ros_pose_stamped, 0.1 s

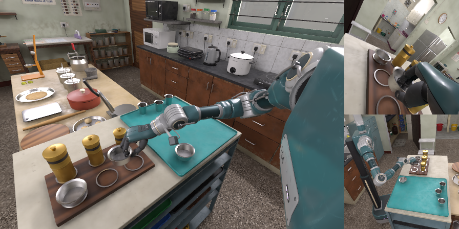R 507 -85 95, 29 23 -93, 75 55 37, 1, tips 16 38 124, 24 54 125, 6 53 126, -10 42 56, -22 42 51. Base. Camera 207 234 559, 33 -76 -56, -90 -43 5
pose: {position: {x: 0.5074, y: -0.0849, z: 0.0949}, orientation: {x: 0.443, y: 0.876, z: 0.171, w: 0.081}}
gripper: {position: 0.0009}
thumb: {thumb_x: 0.0155, thumb_y: 0.0377, thumb_z: 0.1241}
index: {index_x: 0.0240, index_y: 0.0544, index_z: 0.1252}
middle: {middle_x: 0.0064, middle_y: 0.0527, middle_z: 0.1258}
ring: {ring_x: -0.0103, ring_y: 0.0423, ring_z: 0.0560}
little: {little_x: -0.0217, little_y: 0.0419, little_z: 0.0513}
base: {forward: 0.0000, left: 0.0000, turn_left: 0.000}

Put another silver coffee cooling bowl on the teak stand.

pose: {position: {x: 0.5269, y: -0.0431, z: 0.0931}, orientation: {x: 0.402, y: 0.895, z: 0.179, w: 0.074}}
gripper: {position: 0.0000}
thumb: {thumb_x: 0.0165, thumb_y: 0.0487, thumb_z: 0.1205}
index: {index_x: 0.0227, index_y: 0.0487, index_z: 0.1232}
middle: {middle_x: 0.0058, middle_y: 0.0472, middle_z: 0.1229}
ring: {ring_x: -0.0106, ring_y: 0.0424, ring_z: 0.0560}
little: {little_x: -0.0208, little_y: 0.0413, little_z: 0.0514}
